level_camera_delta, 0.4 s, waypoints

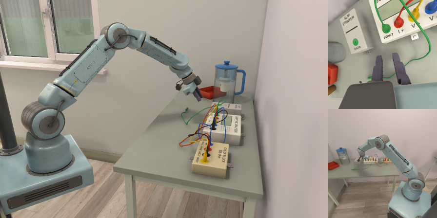R 178 352 1128, 56 83 -6, -40 21 -89, 21. Base. Camera 1268, 0 35 94, 100 0 0

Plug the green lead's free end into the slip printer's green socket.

R491509534536531522500 B500500500
